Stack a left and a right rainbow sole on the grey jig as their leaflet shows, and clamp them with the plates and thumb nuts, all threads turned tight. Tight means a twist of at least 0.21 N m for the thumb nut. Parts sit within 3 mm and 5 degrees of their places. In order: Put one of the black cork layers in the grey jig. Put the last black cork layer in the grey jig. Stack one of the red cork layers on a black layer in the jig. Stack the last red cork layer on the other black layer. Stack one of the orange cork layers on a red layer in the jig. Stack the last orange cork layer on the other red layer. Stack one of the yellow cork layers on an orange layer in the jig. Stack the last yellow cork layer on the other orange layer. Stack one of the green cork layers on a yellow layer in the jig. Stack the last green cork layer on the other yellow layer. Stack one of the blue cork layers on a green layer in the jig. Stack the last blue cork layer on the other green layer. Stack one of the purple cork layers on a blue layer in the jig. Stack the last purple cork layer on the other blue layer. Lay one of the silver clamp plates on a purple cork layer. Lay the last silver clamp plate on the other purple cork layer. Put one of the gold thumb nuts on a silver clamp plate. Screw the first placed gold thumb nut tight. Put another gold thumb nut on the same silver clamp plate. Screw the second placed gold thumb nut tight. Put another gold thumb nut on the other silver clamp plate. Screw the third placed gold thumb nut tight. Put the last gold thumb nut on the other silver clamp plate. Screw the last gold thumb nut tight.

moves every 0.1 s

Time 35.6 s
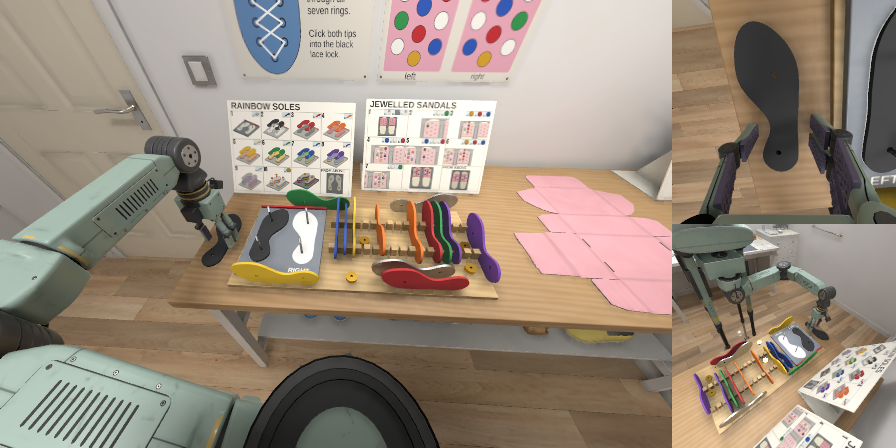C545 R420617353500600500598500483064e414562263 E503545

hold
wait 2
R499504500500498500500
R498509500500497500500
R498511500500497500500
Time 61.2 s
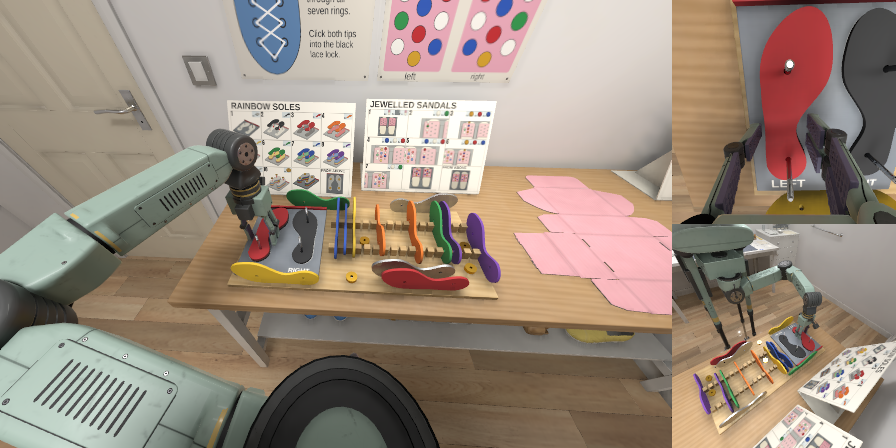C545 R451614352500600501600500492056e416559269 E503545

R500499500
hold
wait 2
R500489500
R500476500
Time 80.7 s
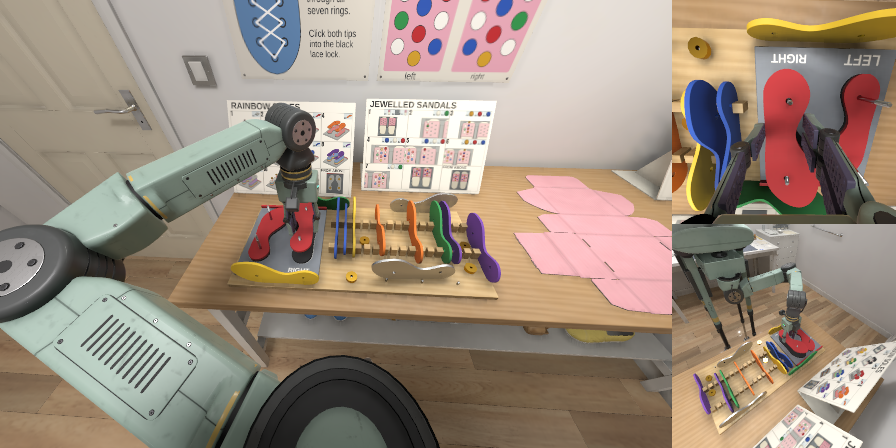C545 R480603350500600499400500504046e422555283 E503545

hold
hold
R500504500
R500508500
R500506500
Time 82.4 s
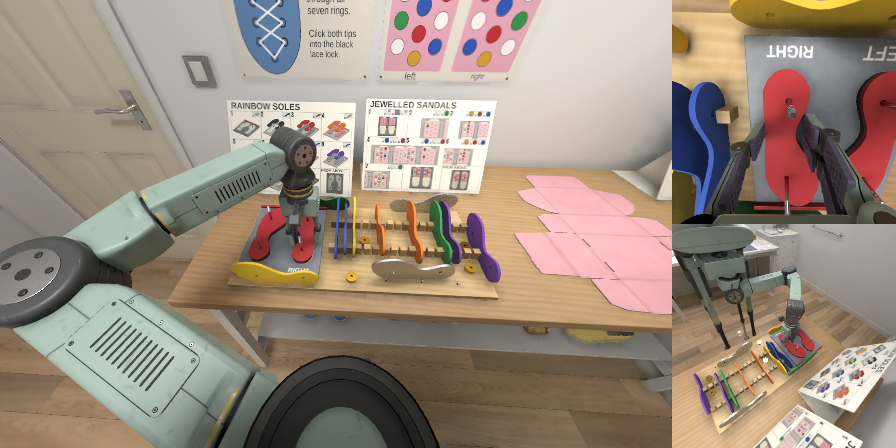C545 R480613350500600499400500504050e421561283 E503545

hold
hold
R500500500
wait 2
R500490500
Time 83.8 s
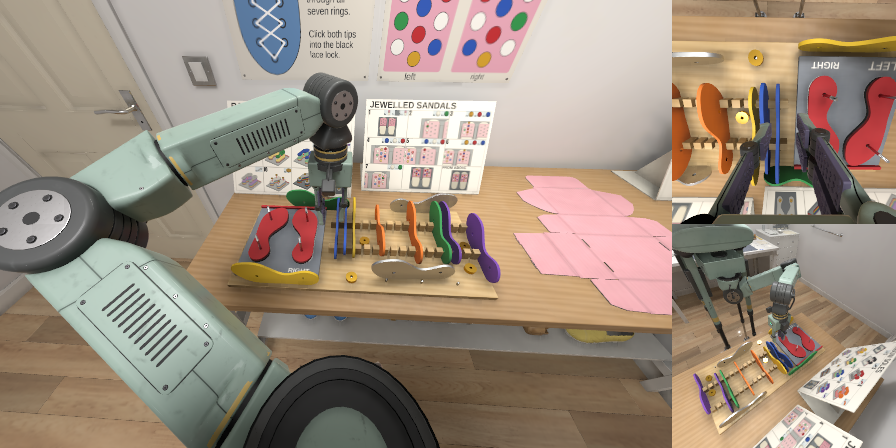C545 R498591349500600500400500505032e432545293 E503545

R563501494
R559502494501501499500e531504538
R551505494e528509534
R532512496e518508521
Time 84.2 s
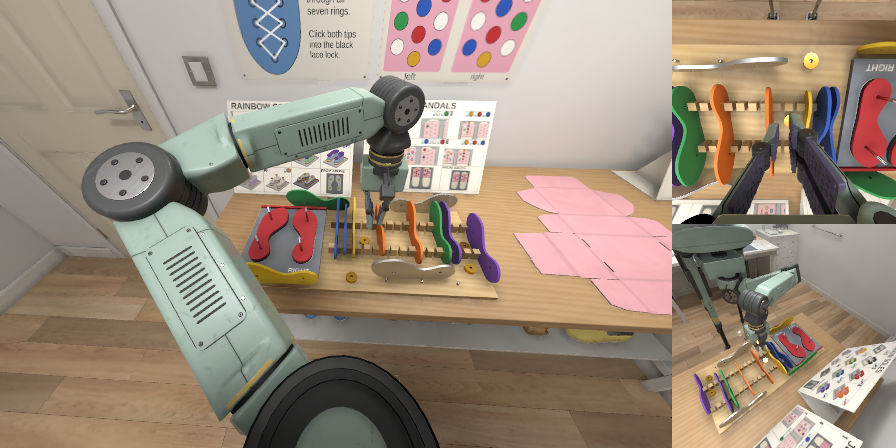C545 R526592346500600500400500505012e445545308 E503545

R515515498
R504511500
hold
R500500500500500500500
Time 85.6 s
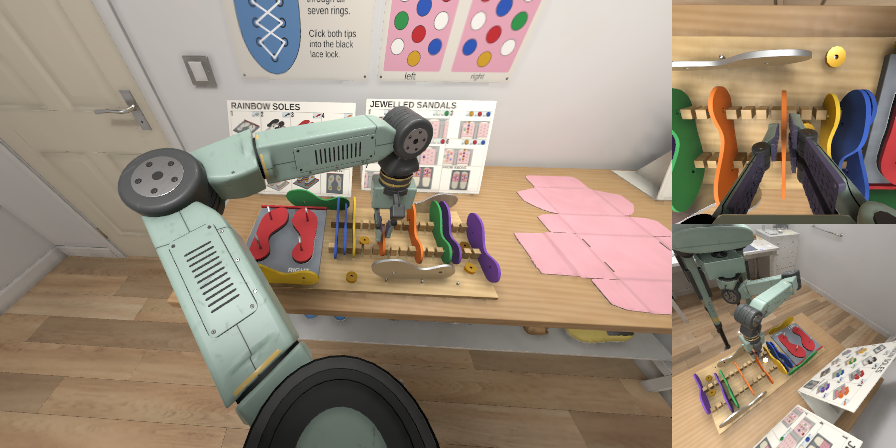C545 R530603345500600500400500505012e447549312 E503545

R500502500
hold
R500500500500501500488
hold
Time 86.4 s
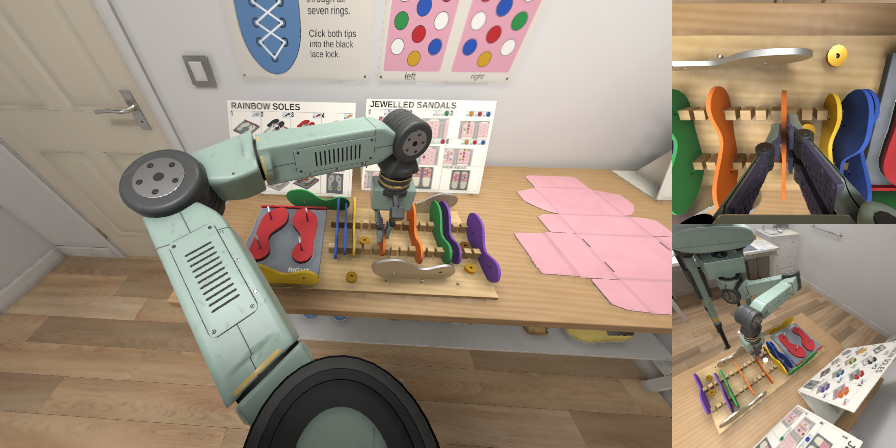C545 R530604345500600500400500506005e446549312 E503545

hold
hold
R500489500
R500475500
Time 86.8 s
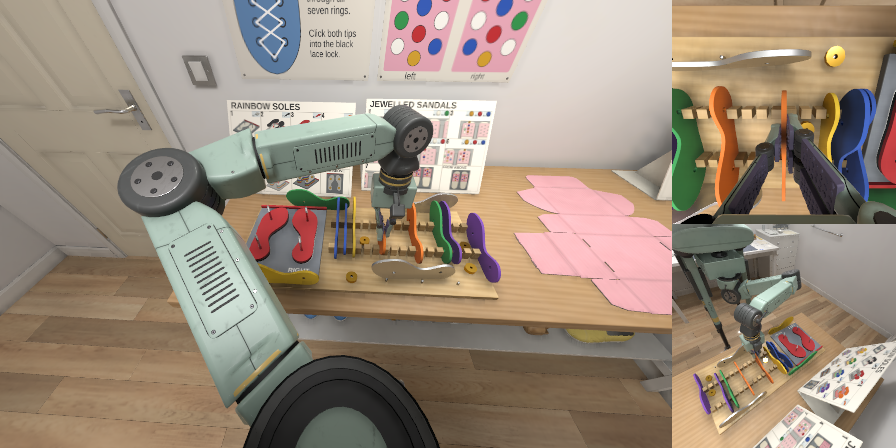C545 R530601345500600500400500506005e447549312 E503545

R500460500
R500452500
R500459500
R500473500
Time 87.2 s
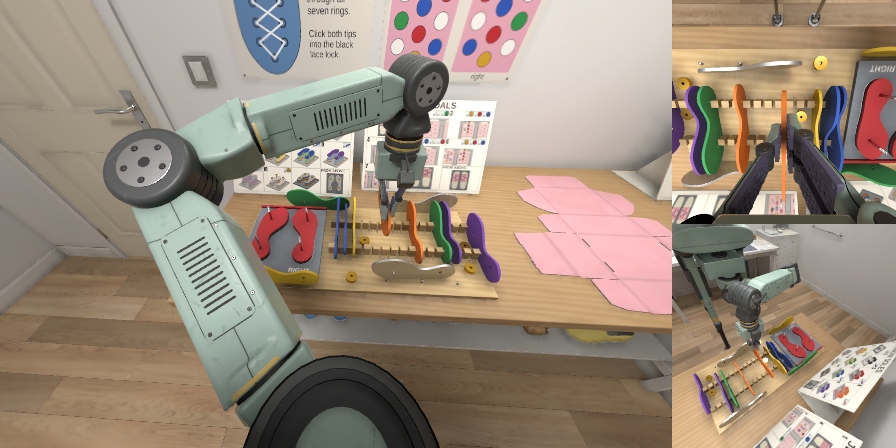C545 R530583345500600500400500506005e449542310 E503545

R500487500
R500496500
hold
hold
R500499500
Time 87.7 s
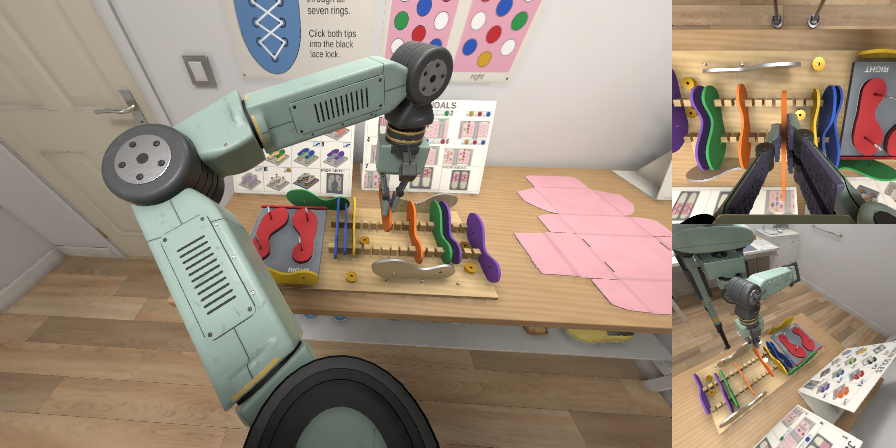C545 R530581345500600500400500506005e450540310 E503545

R498497501500499500500
R492497502500493500500
R482499504501486499500
R470500507502477498500e479495477
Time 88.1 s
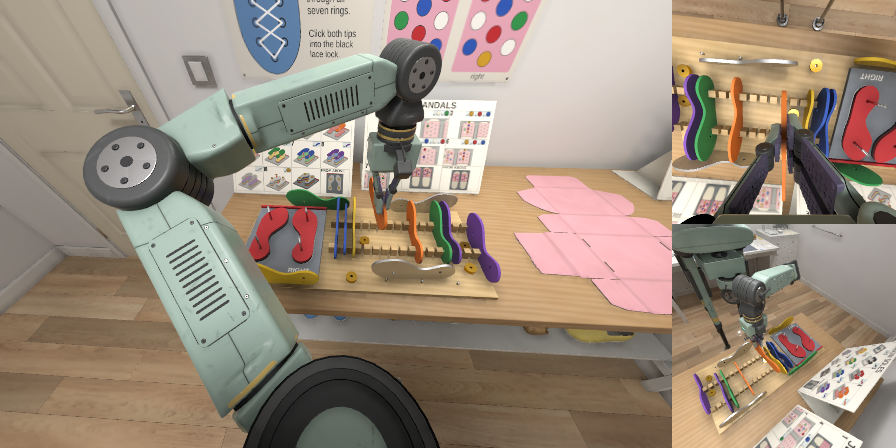C545 R525581347501600501400501492005e447540307 E503545

R461500509502470498500e473504476
R457500510502466498500e473511478
R454501511502464498500e474509475
R454500511502464498500e477500470
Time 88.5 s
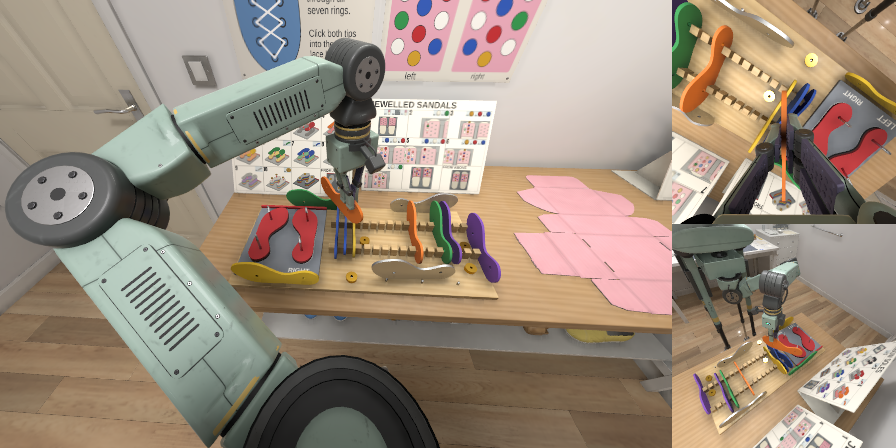C545 R507581351503600505417505444005e436542297 E503545

R454499510502464498500
R455500510502464498500
R455500510503464498500
R454500511503464498500e486509480
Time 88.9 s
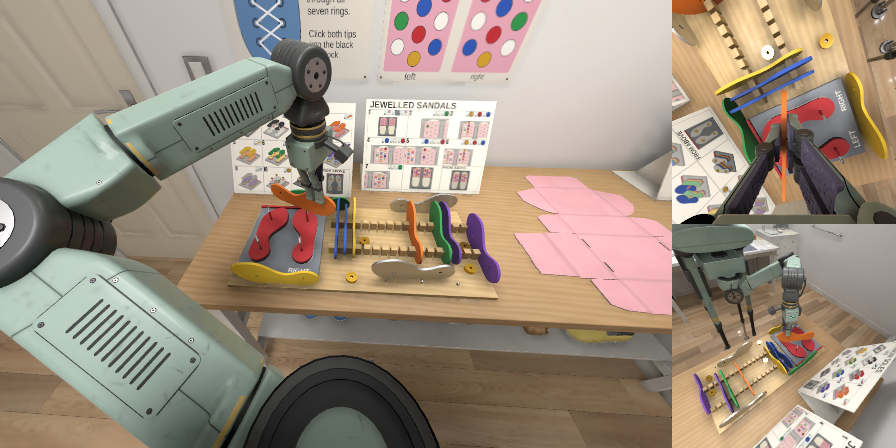C545 R487581355503599510457510410005e429541284 E503545

R454499511503465498500e487511484
R455500511502465499500
R455500510502465501500
R454500510503464502500
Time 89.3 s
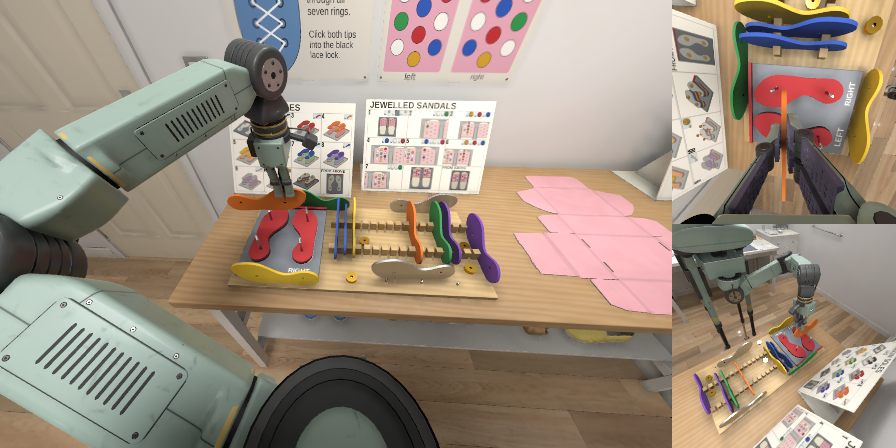C545 R468581360498599513508513401005e425543277 E503545

R454500510503464502500e497499490
R454500510503464502500e497505496
R454500510503464502500e499502498
R455500510503465503500
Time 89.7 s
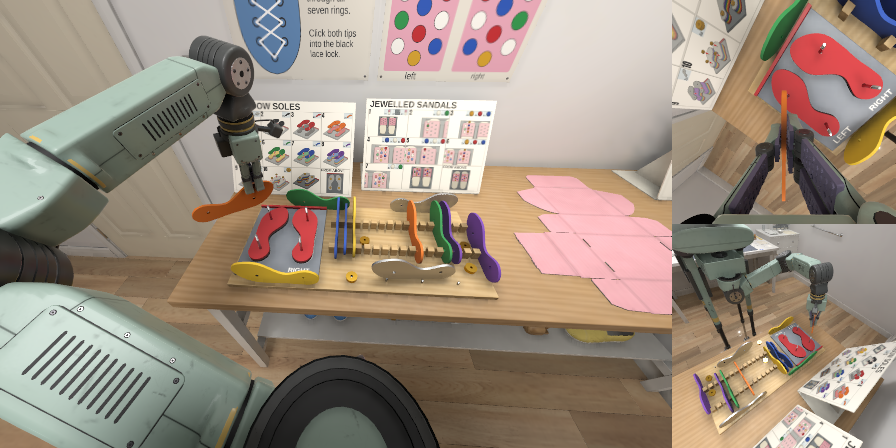C545 R448580364488598513557518420005e424543274 E503545

R455499510503465503500
R454500510502464503500
R455500510502464503500
R455501510503464503500
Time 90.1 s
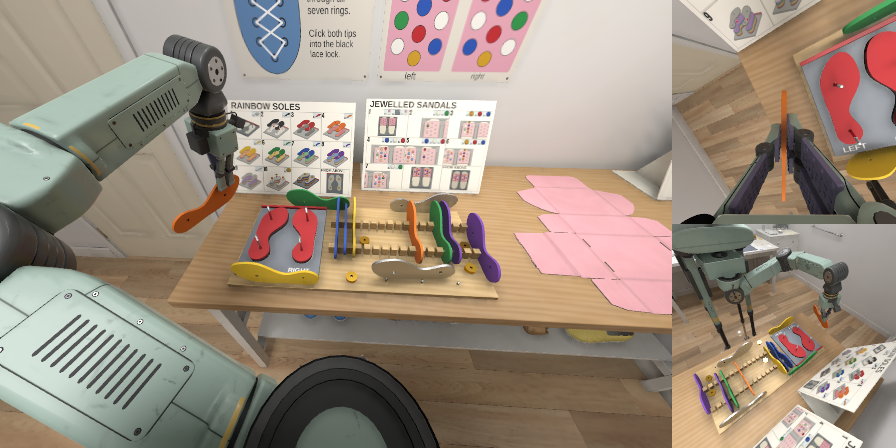C545 R430581368480598508587522455005e426540276 E503545

R457506510503467503500
R466522508502474503500
R477540505501482502500
R489549503501491502500
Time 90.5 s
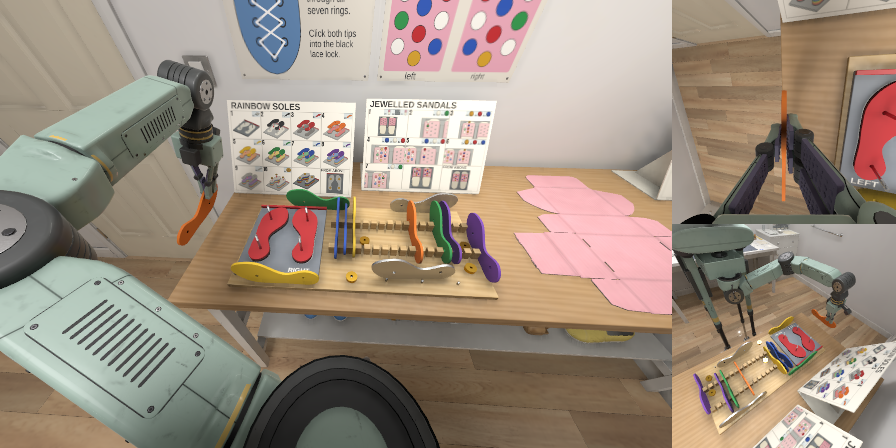C545 R415592371474597501597526494005e426543281 E503545

R497550501
R501538500
R501526500500501499530
R501512500
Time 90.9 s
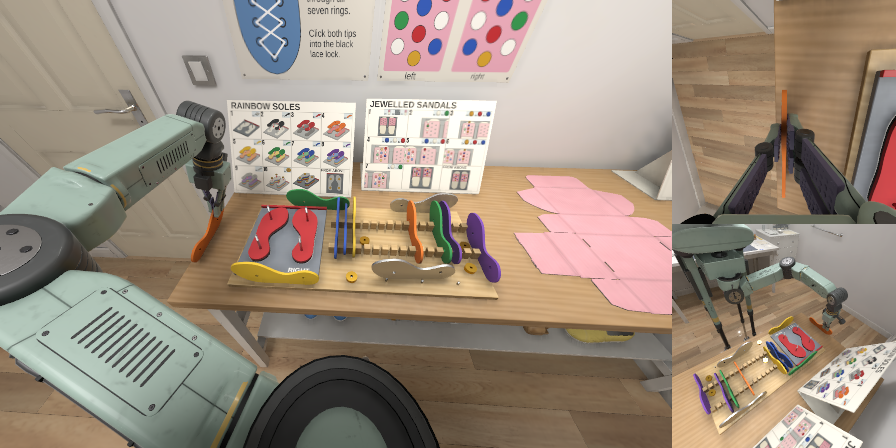C545 R415607371474597502596526495009e423550280 E503545

R501505500
hold
hold
hold
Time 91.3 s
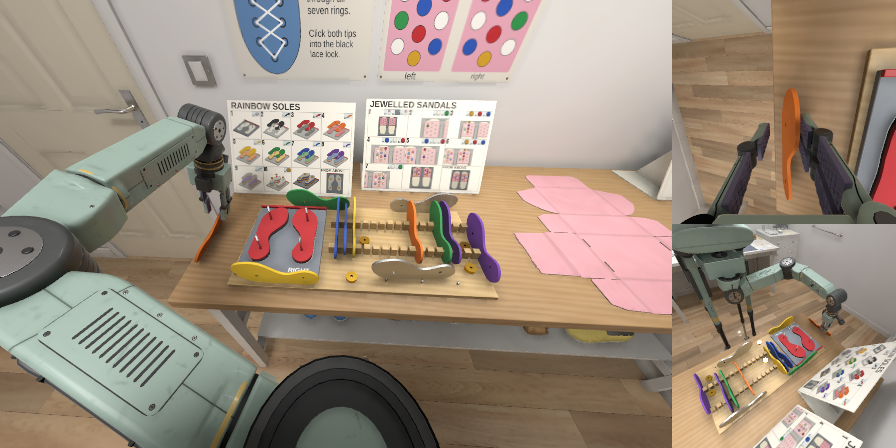C545 R415607371474597502596526495036e423550280 E503545

R501501500500500499528
R505507499500500495500
R509514499499500491500
R513520499499500487500
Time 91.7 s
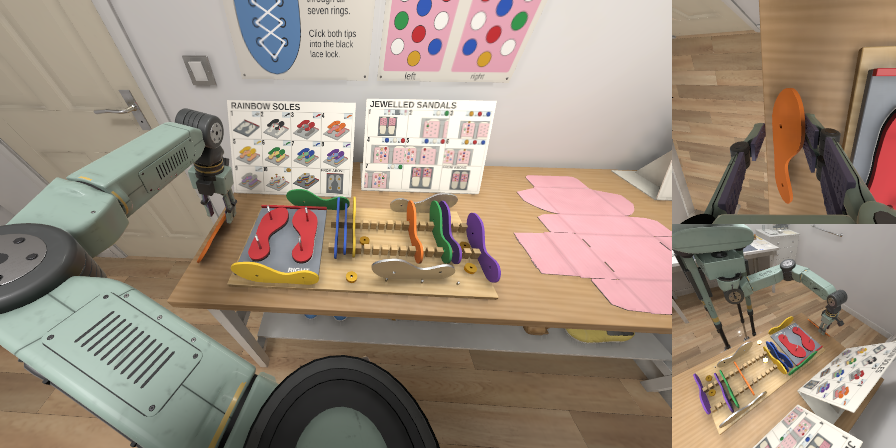C545 R418611371483599501598517494051e422553280 E503545

R515522498499500485500
R508517489500498488500
R499510478500495491500
R490503468500494495500
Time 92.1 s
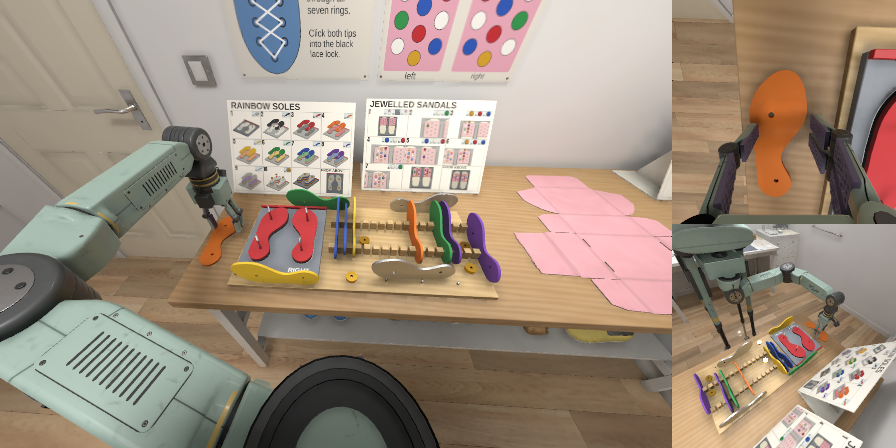C545 R420618365500600500600500499064e418560276 E503545

R486499465500493498500
R487498469500494500500
R491498478500496500500
R496498489
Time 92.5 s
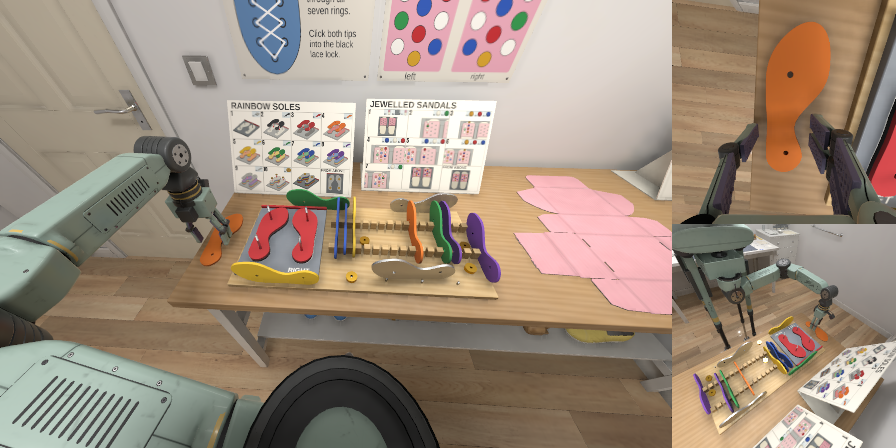C545 R415617353500600501600500506064e415559263 E503545

R498499496499499500500
R500500500
hold
hold
hold
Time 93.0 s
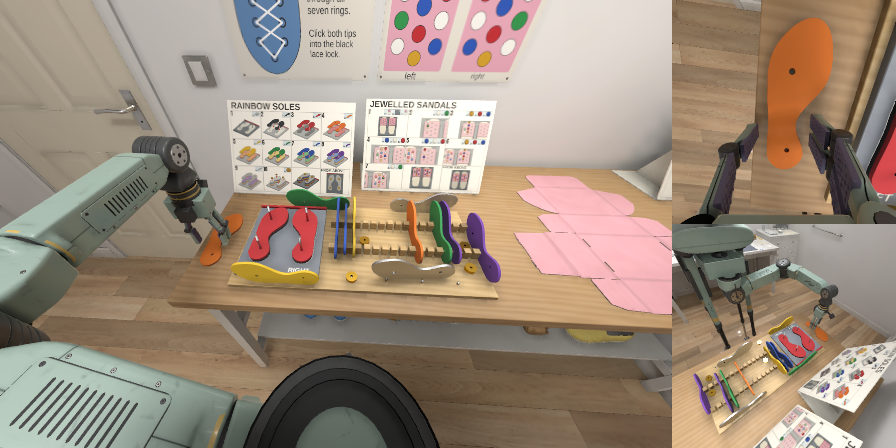C545 R415617353500600500600500507064e415558262 E503545

R500504501500503500500
R501509501500505500500
R501511501
R501509500
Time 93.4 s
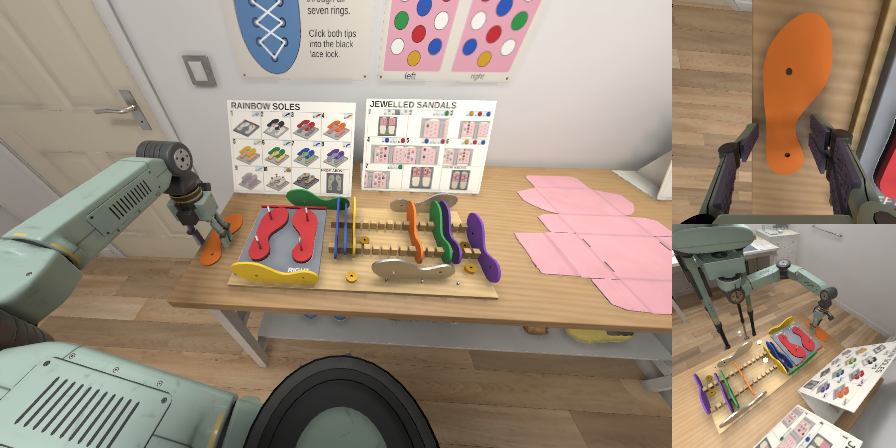C545 R415620353500600500600500502064e415560263 E503545

hold
hold
hold
R500500500500501500460
R500500500500501500460
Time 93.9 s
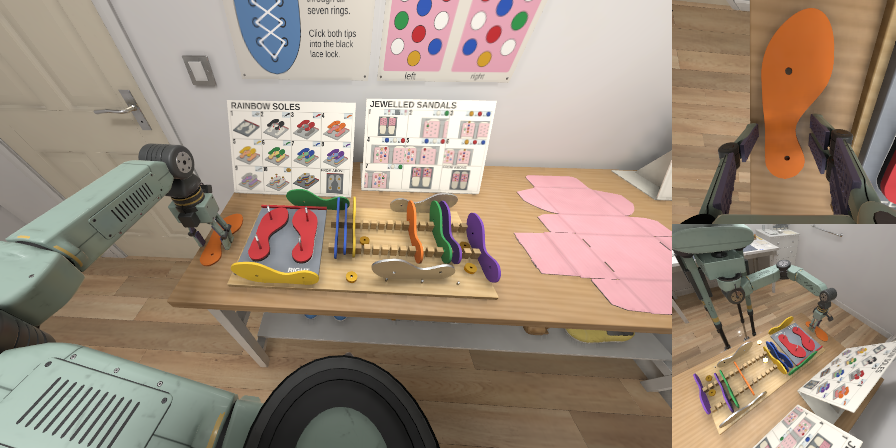C545 R415621353500600500600500502064e415560263 E503545

R500500500500500500460
R500500500500500500460
R500500500500500500460
R500501500500500500490
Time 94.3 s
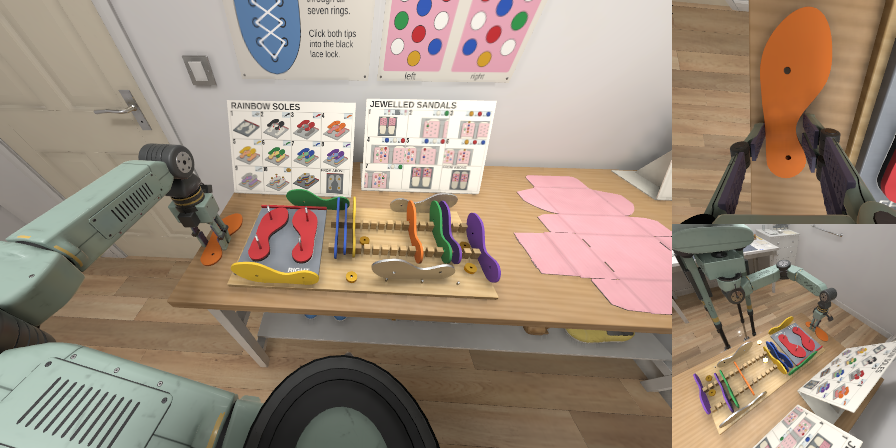C545 R415621353500600500600500502047e415560263 E503545

R500501500500500500490
R500501500500500500490
hold
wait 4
R500491500
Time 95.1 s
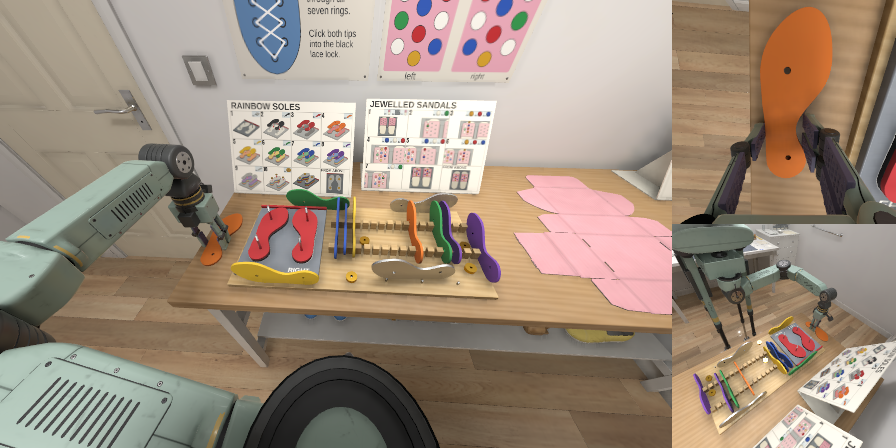C545 R415621353500600500600500502046e415560263 E503545

R500478500
R499460500
R502449500
R515450500
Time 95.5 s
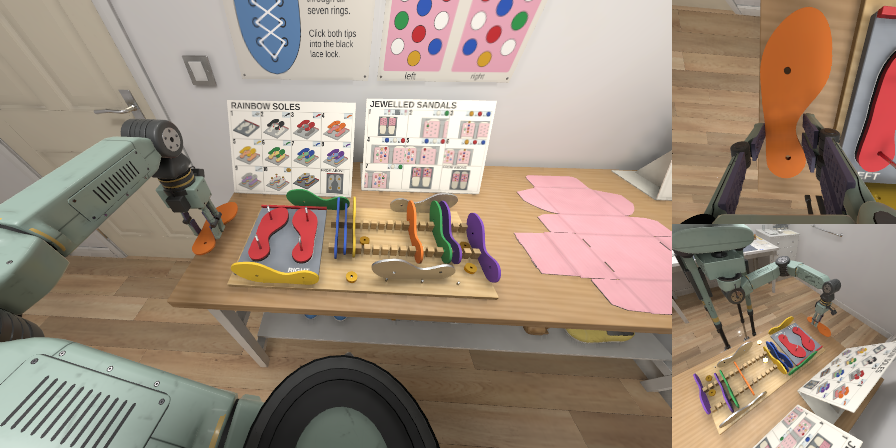C545 R416606353500600500600500502046e417553263 E503545

R531460500499502500500
R547476500499503500500
R556492499500503499500
R559500499500504499500
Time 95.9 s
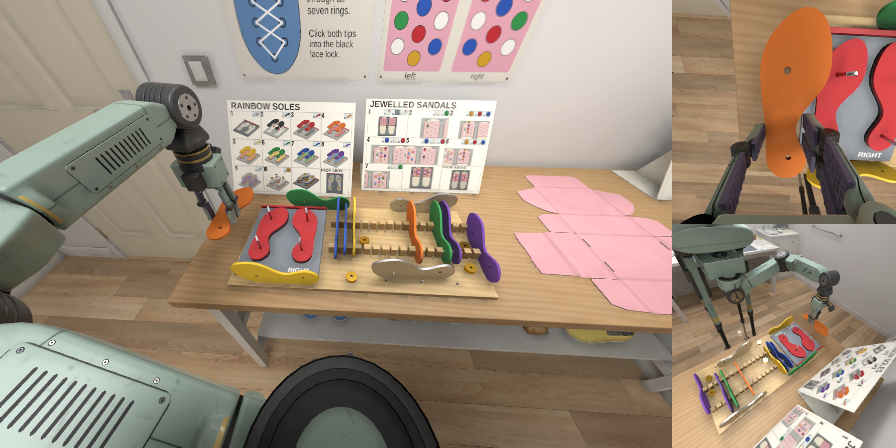C545 R433595353500600500600500498046e419546264 E503545

R554502499500504499500
R539506499
R519509499
R507508500
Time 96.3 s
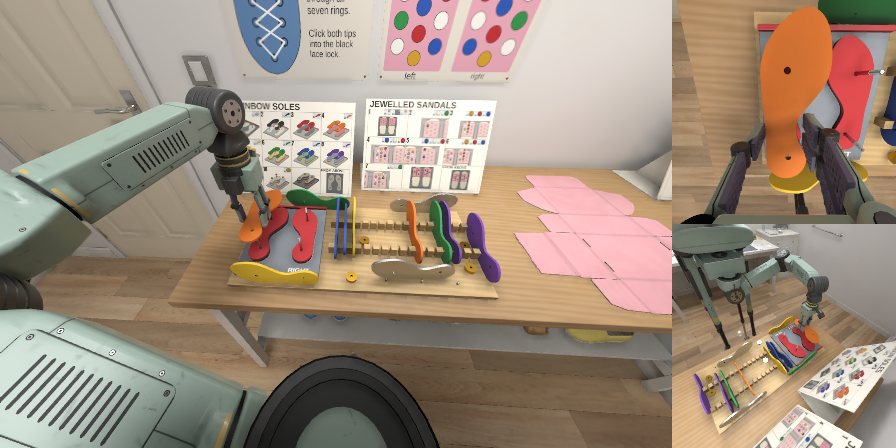C545 R450597352500600500600500495046e421545267 E503545

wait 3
R500500500
hold
hold
R500504500500502500500
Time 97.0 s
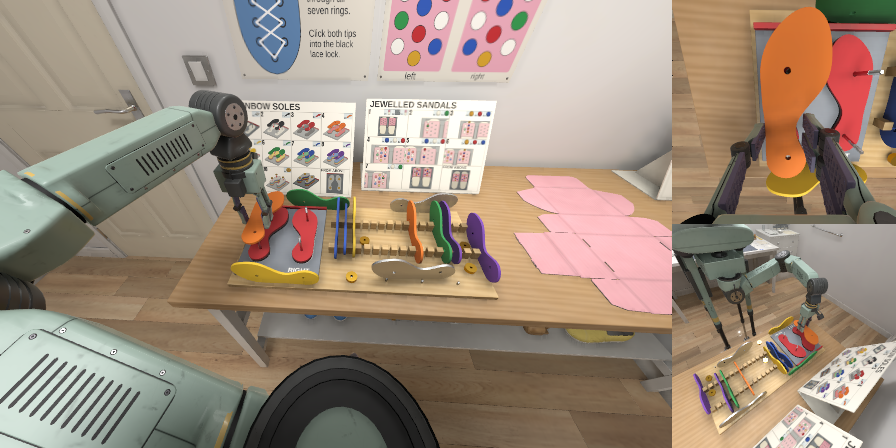C545 R451598352500600500600500495046e421545267 E503545

R500508500
R500511500501501501500
R500512500
R500512500
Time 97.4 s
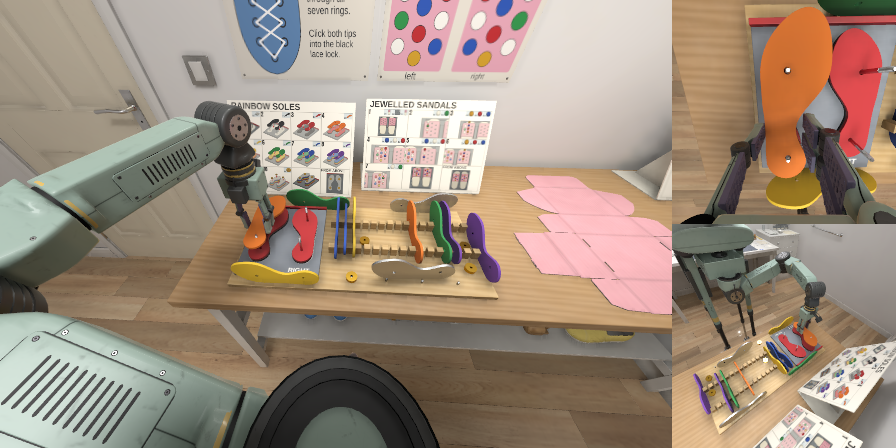C545 R451602352500600501600501493046e420547267 E503545

R500510500
R500506500
hold
hold
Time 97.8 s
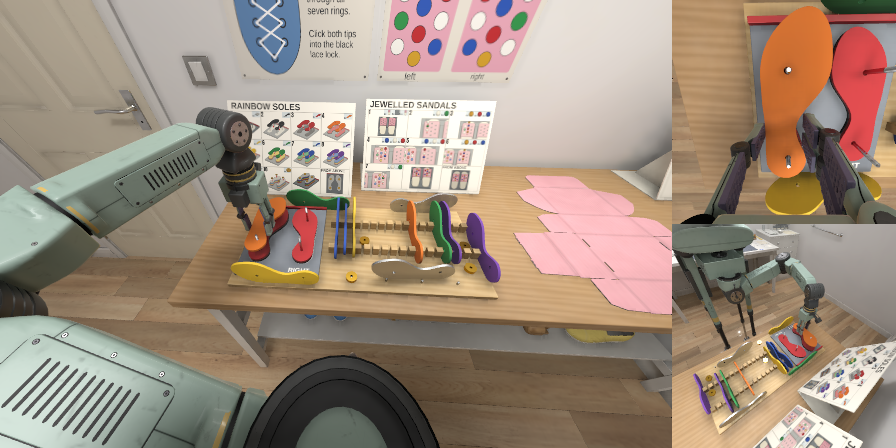C545 R451604352500600502600500493046e419548267 E503545

R501499499498501500500
R501495499
R501495500
R500497500
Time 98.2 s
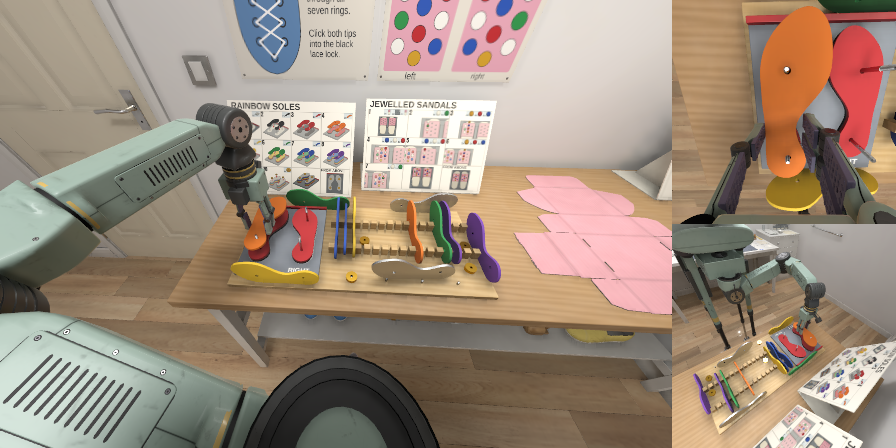C545 R451603352500600500600500492046e420547267 E503545

hold
hold
R500504500
R500507500
R500506500
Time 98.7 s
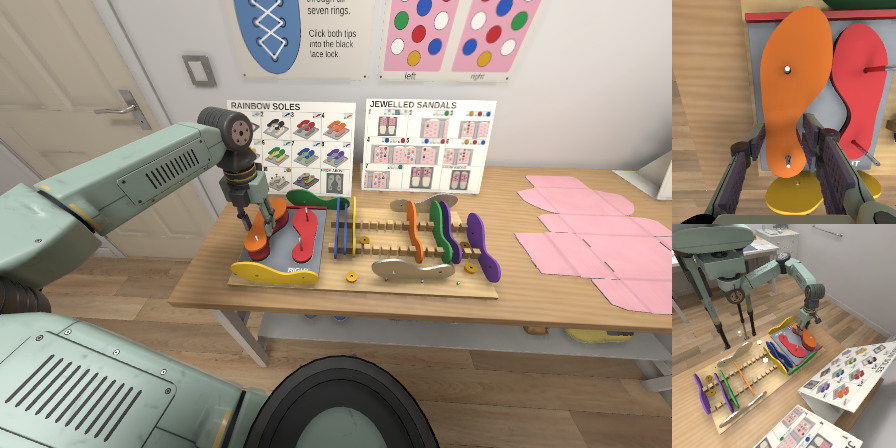C545 R451605352500600500600500492046e419548267 E503545

hold
hold
hold
R500508500e497508500
R500515500
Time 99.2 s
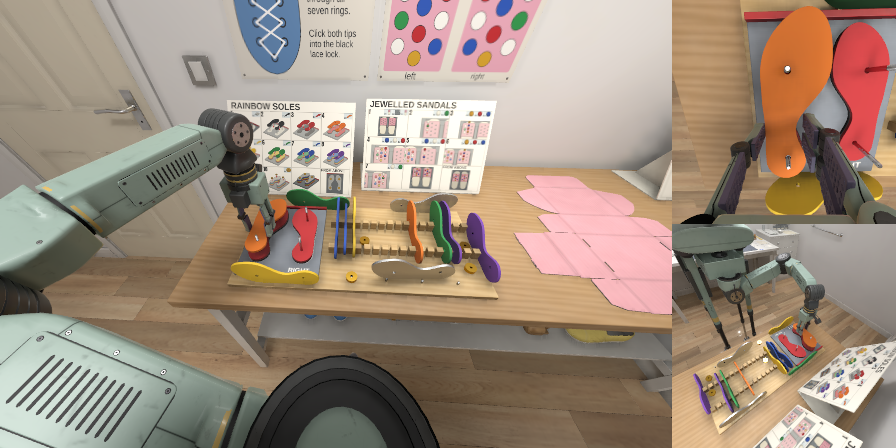C545 R451606352500600500600500492046e419549268 E503545

R500518500
R500515500
R500509500
hold
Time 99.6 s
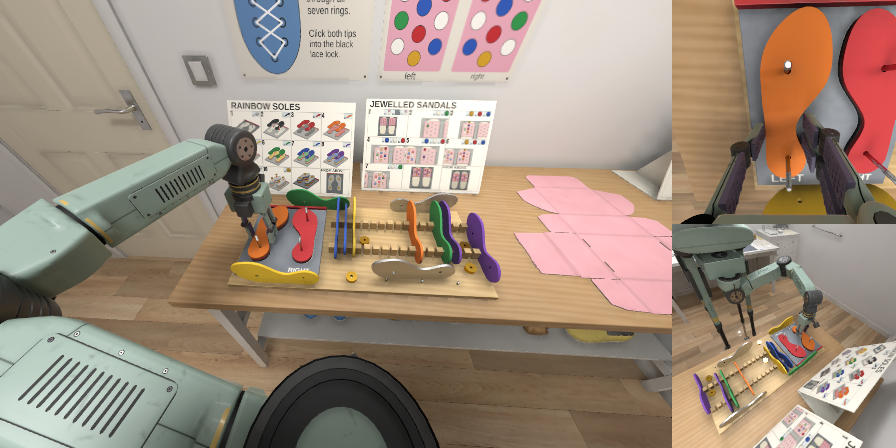C545 R451612352500600500600500492046e418553268 E503545

hold
R500501500501500500510
hold
hold
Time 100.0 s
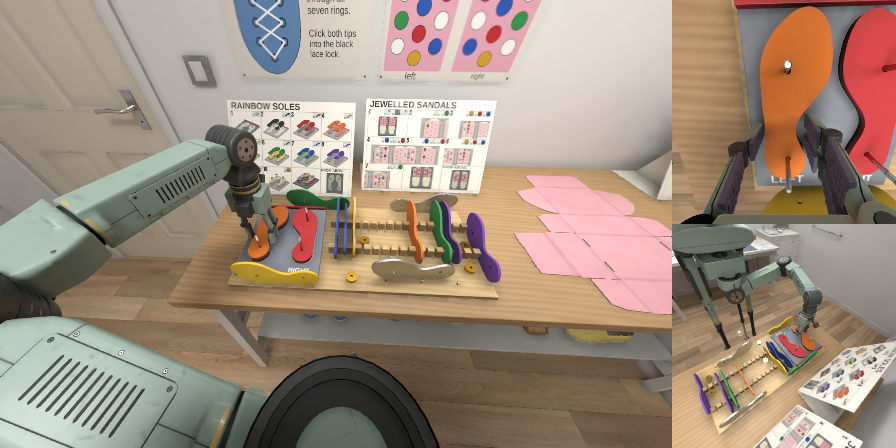C545 R451612352500600500600501492054e418553268 E503545

hold
hold
hold
R500490500
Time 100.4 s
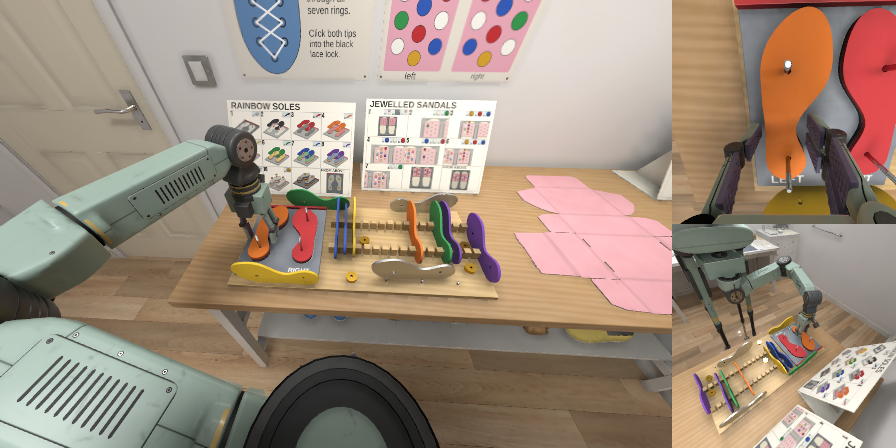C545 R451612352500600501600500492056e418553268 E503545

R500478500
R501462500
R506453501500500500460
R525460504499500500460
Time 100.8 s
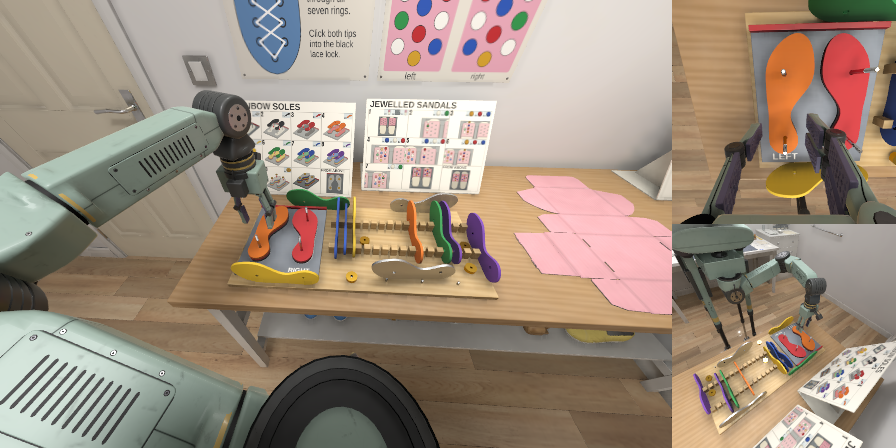C545 R453595352500600501600501492052e420546268 E503545

R545476508499499500460e511492526
R557491510500499500463e510503535
R561497510
R561500509
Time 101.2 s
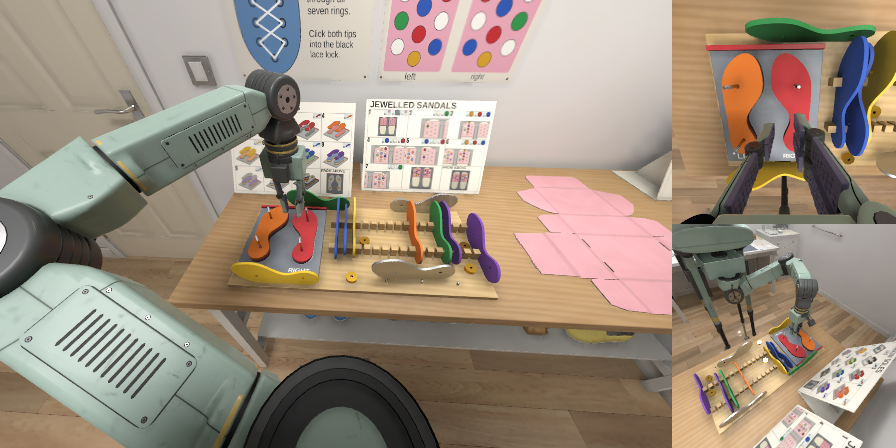C545 R477591356499600501600501493019e426544280 E503545

R562500509e521500540
R562500510e523508544
R561501510e527504542
R562500510
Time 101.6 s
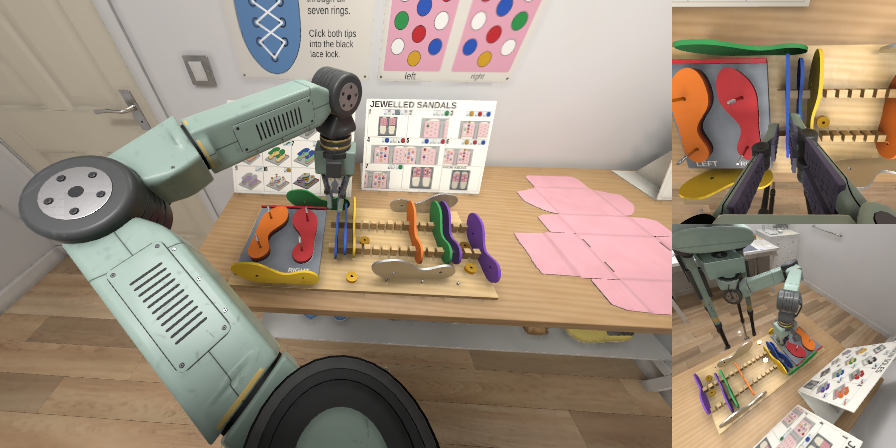C545 R500591360499600501600501493012e436544298 E503545

R562500509500499499500
R561500509e538500536
R561500510e541510539
R562500511e545509537
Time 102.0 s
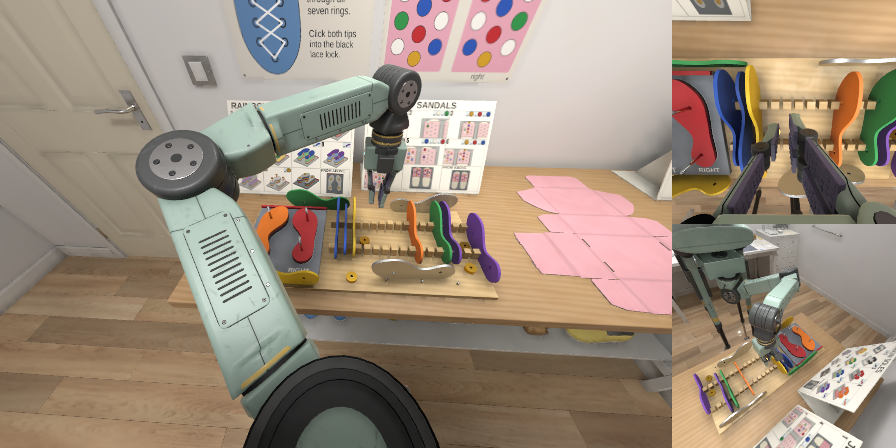C545 R530591365500600500600500494012e453544314 E503545

R560501510
R558502509
R551506508500499500500
R532511505
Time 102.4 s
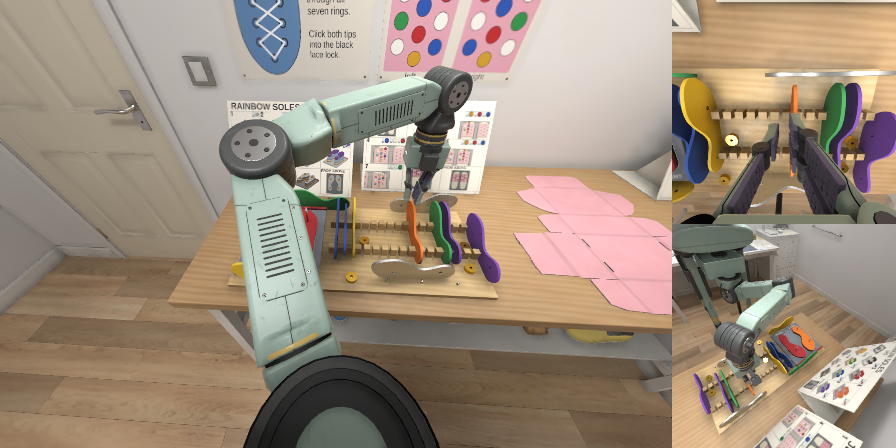C545 R553593368499600499600501495012e473545325 E503545

R515514502
R503511501
hold
hold
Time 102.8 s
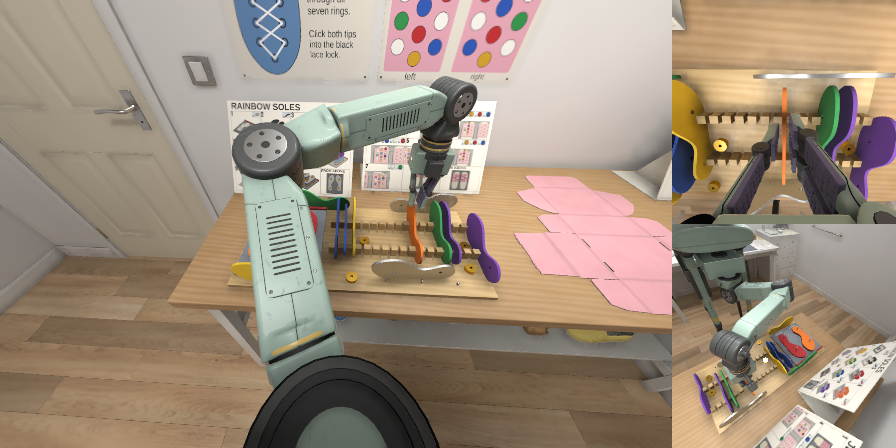C545 R555597368499600500600501495012e476547327 E503545

hold
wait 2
R500504500
R500508500500501499500
R500512501
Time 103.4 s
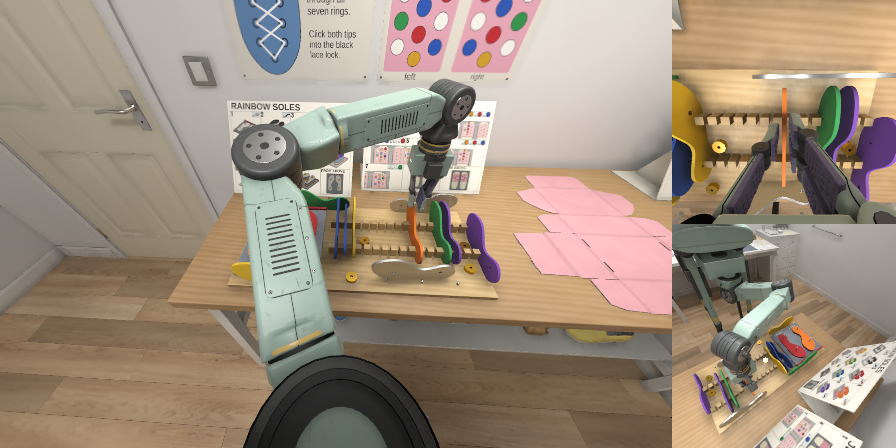C545 R555598369500600500600500494012e475547327 E503545

R500513500
R500513500
R500511500
R500506500
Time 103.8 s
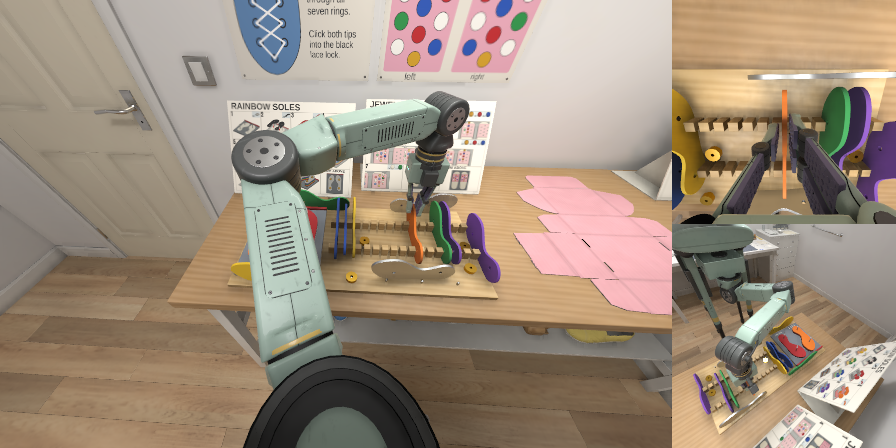C545 R555604369500600500600500494012e475550328 E503545

hold
hold
R500500500500500500488
hold
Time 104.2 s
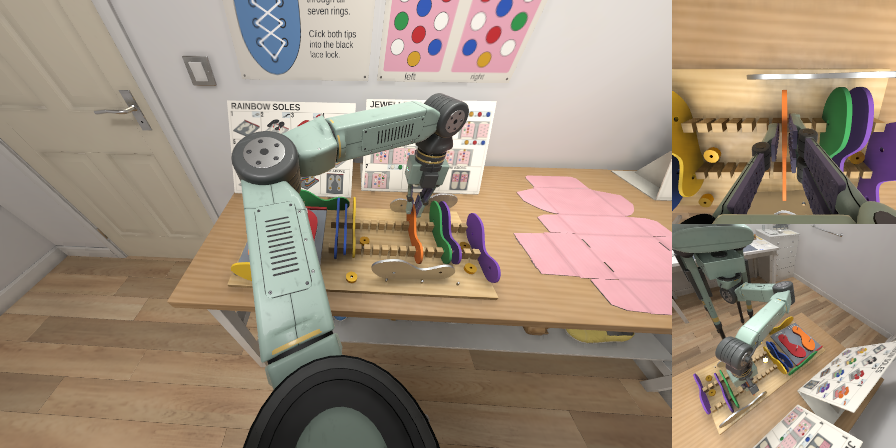C545 R555604369500600500600500494009e474550328 E503545

hold
hold
hold
hold
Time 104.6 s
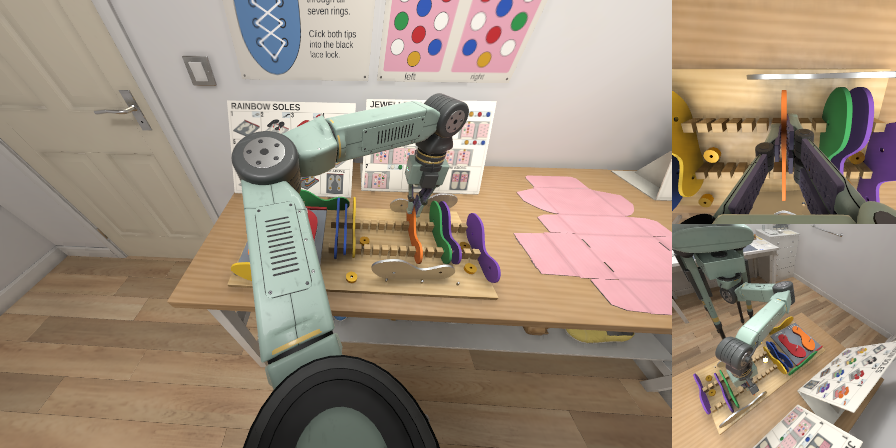C545 R555604369500600500600500494005e474550328 E503545

hold
hold
R500489500
R500475500
R500460500
